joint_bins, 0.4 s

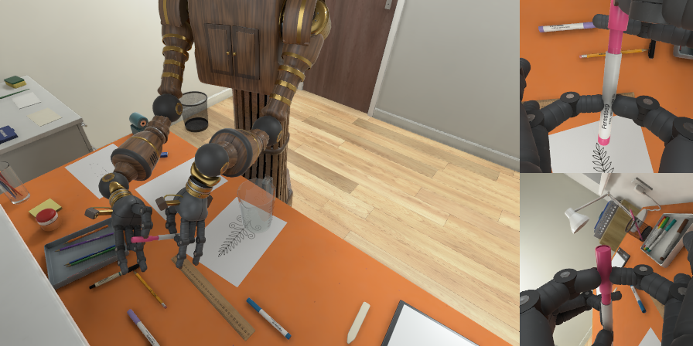R joints 40 -9 46 88 -52 49, 778 61 229, 52 85 2, 49 -28 -82, 5, tips 0 -13 128, 23 78 145, 0 10 130, -23 78 145. L joints 34 -10 82 9 -86 64, 721 91 181, 46 -31 -83, -52 -85 3, 5, tips 0 14 128, 23 -78 145, 0 -9 129, -23 -78 145. Torso joints 760. Camera 1063 459 802, -69 -28 -66, -37 93 0

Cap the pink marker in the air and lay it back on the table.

118 125 138 124 129 128 0 128 128 128 128 128 128 128 128 128 128 128 128 128 128 128 128 128 128 0 128 128 128 128 128 128 128 128 128 128 128 128 128
